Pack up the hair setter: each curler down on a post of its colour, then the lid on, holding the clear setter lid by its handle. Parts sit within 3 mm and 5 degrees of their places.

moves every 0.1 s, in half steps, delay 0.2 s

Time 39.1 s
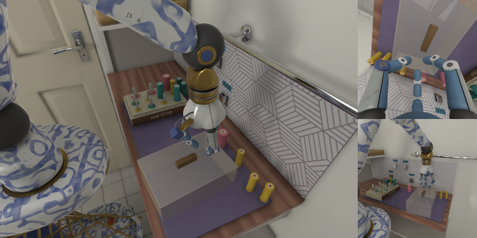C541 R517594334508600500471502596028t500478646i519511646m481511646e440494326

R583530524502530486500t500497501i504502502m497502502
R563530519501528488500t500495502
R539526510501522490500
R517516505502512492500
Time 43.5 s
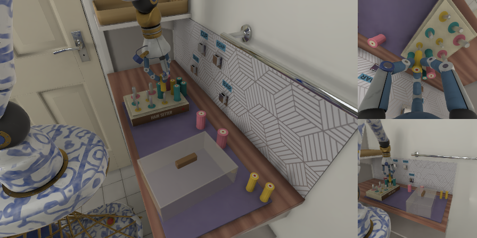C541 R483586406510599504450501587015t500485646i513508646m486507646e429492347

hold
R501500498
R499508498
R499518498
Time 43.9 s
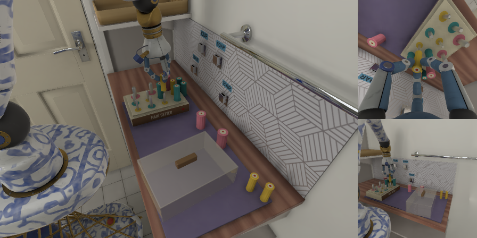C541 R484586407510599504450501587015t500485646i513508646m486507646e429492347

R498522499
R500524500
R500530500i486491492m514492493
R499534498
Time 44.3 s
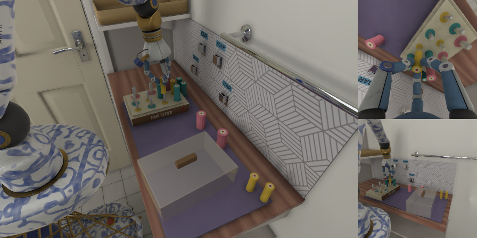C541 R483590406510599504450501587015t500485646i513508646m486507646e430492348

R498532499
R498528499
R499524498
R501518498t500508496i489494494m510494495
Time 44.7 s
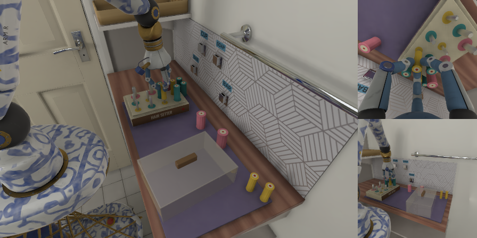C541 R483597406510599504450501587015t500485646i513507646m486507646e432494350

R501512498t500503498i496498498m504498498
R498508499t500499500i501500500m499500500
Rt500499500i501500500m499501500
Rt500498500i502501500m499501500
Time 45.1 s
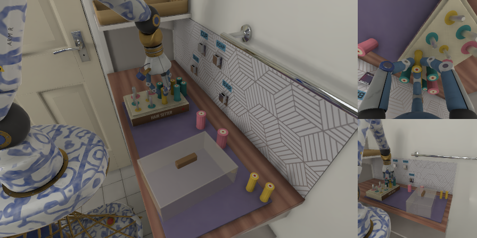C541 R483600406510599504450501587016t500484646i514508646m485508646e433494351

Rt500498500i502501500m499501500
Rt500496500i504502500m497502500
hold
Rt500498500i502501500
R500496500t500498500i502501500
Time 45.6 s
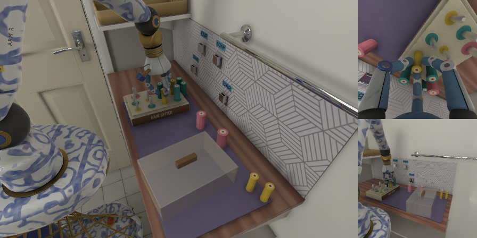C541 R483601406510599504450501587023t500480646i517509646m483510646e433494351

R500480500m499501500
R503460495
R514444471i501501500
R528440443t500499501
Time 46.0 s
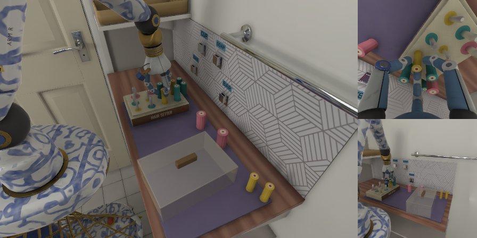C541 R483598406510599504450501587028t500478646i519511646m481511646e432493349

R540458422
R549480412
R554494407
R556500405
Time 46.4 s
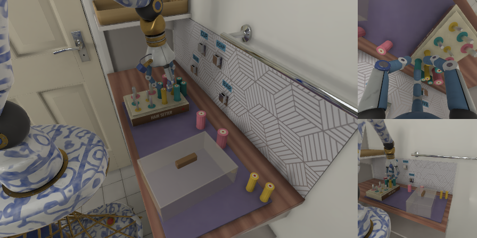C541 R488588395510599505450501587029t500477647i520511646m480511646e428490343

R558506408
R559510412
R561512413
R565512414
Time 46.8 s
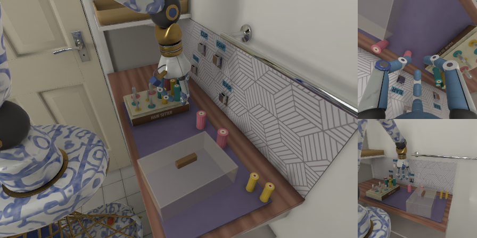C541 R501588372510599505450501587030t500477647i520511646m480511646e431490336

R565514414
R566516416
R567516419
R567518419
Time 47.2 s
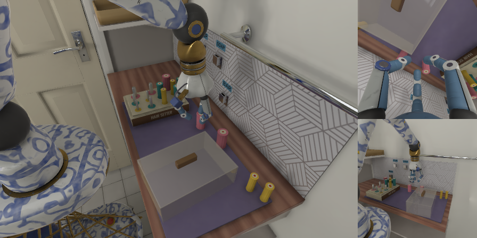C541 R515591353510599504450501587030t500477647i520511646m480511646e440494331

R569518421
R570520424e553536481
R572522424
R574522427
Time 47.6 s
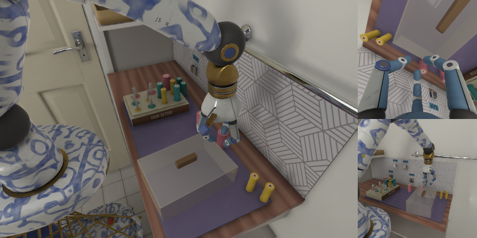C541 R528594338509599504450501587030t500477647i520511646m480511646e448499326

R576524425
R574524433
R560520448
R540516465
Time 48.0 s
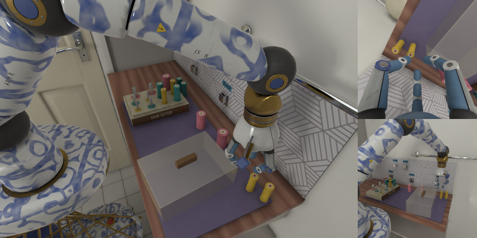C541 R545600319509600504450501587030t500477647i520511646m480511646e464514319

R521508483
hold
hold
hold
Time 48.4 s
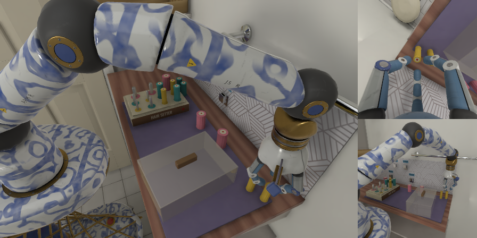C541 R553603312509599504450501587030t500477647i520511646m480511646e468520316

R499510502
R501520502
R502532501
R500538500t500504500i498499501m501499501
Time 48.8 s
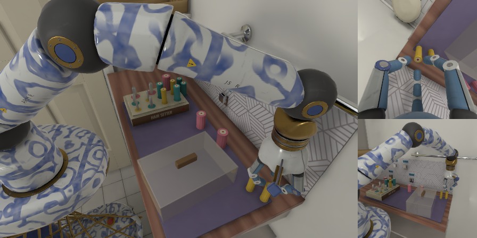C541 R553604313510599504450502587030t500477647i520511646m480511646e468520317

R498530499t500506500i496498501m503498501
R500516500i496498500m504498500
Rt500506500i495497500m505497500
Rt500501499i498499499m502499499
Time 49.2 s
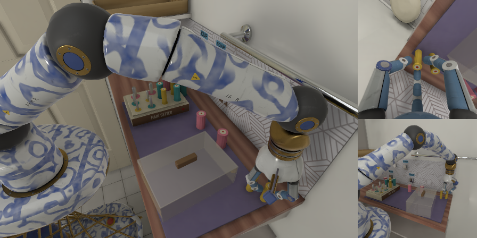C541 R553611313510599504450502587025t500481647i518510647m482510647e470522316

Rt500505498i493496497m506497497
Rt500509495i488493493m512493493
R500496500t500513494i484490491m516491491
R500480500i485491491
